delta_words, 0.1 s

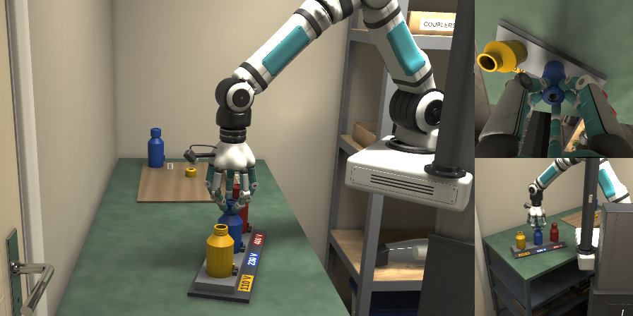R 2 430 1133, 0 100 0, 59 0 81, 35, tips 0 -24 146, 23 -4 145, 18 17 146, -12 25 147, -24 -12 146. Base. Camera 581, 1 27 96, 100 -4 0

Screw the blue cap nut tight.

R up 1 ccw 1 open 1t500499500i500496500m501501500r501500500l499502500 B500500500
